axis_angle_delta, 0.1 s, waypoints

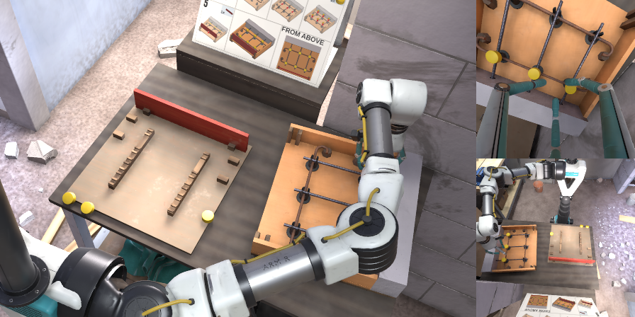R 659 -506 131, 0 0 -100, 100 -4 0, 45, tips 0 -29 199, 25 15 200, -25 14 200. Base. Camera -186 -400 1243, 55 16 -82, 37 -93 6

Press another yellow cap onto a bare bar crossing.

position: -0.1 0.0 0.1; rotation: 0.03 -0.98 -0.20 0.1; gripper: 4.5; thumb: 0.0 0.0 0.0; index: 0.0 0.0 0.0; middle: 0.0 0.0 0.0
base: -0.1 0.0 0.0
